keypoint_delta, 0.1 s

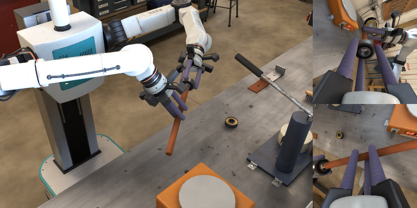R 72 666 778, 56 83 0, 18 -12 -98, 31. L 103 645 917, -25 17 -95, -22 -97 -12, 49. Camera 865, -1 63 78, 100 1 0

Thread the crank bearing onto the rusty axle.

R498498500506496470495503530 L499499500501509501497491498
